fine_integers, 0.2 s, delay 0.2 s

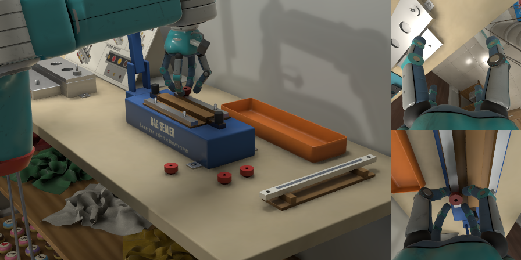R 539 -40 92, -1 1 -100, -54 84 1, 35, tips 0 -24 123, 25 0 124, 0 25 123, -25 0 123. L 339 337 191, 0 0 -100, 0 -100 0, 126, tips 0 73 123, 73 0 123, 0 -73 123, -73 0 123. Camera -275 -1090 495, 58 73 -35, 78 -63 -2
53858,-4016,9164,8745,-30084,-175,3547,0,-2434,12287,2511,0,12359,0,2453,12349,-2465,0,12320,33917,33655,19082,-31410,4,32,12610,0,7273,12311,7281,0,12308,0,-7280,12308,-7280,0,12308

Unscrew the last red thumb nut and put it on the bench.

53906,-4070,9137,-4306,-31035,-75,2429,0,-1876,12388,1774,0,12365,0,1715,12356,-1836,0,12325,33931,33652,19079,-31410,4,19,12610,0,7274,12311,7281,0,12308,0,-7281,12308,-7280,0,12308
